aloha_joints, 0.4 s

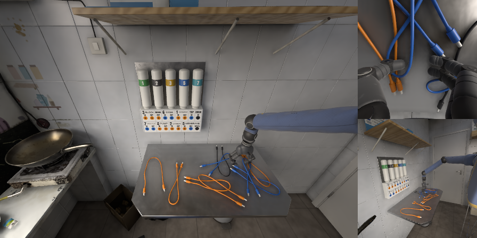R joints 98 37 -127 84 -58 9 40, 851 -342 6, 1 0 -100, -13 99 0, 53, tips 0 -39 161, 15 35 163, -15 36 163. Torso joints 711. Base. Head 7 31. Camera 146 5 771, 85 11 -51, 13 -99 0
[1.713, 0.646, -2.216, 1.470, -1.017, 0.157, 0.700, 0.35, 0.000, -0.039, 0.161, 0.015, 0.035, 0.163, -0.015, 0.036, 0.163, 0.711, 0.000, 0.000, 0.000, 0.130, 0.537]

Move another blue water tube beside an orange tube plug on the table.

[1.722, 0.651, -2.213, 1.480, -1.026, 0.158, 0.703, 0.42, 0.000, -0.044, 0.161, 0.015, 0.043, 0.164, -0.015, 0.043, 0.163, 0.711, 0.000, 0.000, 0.000, 0.129, 0.538]
